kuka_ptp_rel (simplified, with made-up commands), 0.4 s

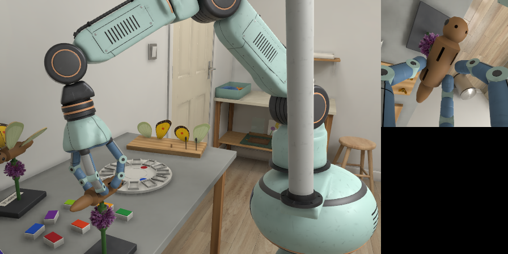R joints -57 36 80 4 70 -129, 245 468 991, -25 -7 -97, -96 -7 26, 33, tips 0 -37 147, 22 12 145, -6 9 146. Torso joints 274. Base. Camera -196 882 1299, 48 -83 -29, -86 -51 4

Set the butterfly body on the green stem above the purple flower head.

PTP_REL {A1 -0.33, A2 1.55, A3 -1.50, A4 -0.95, A5 1.44, A6 1.09}
GRIP(17.6)
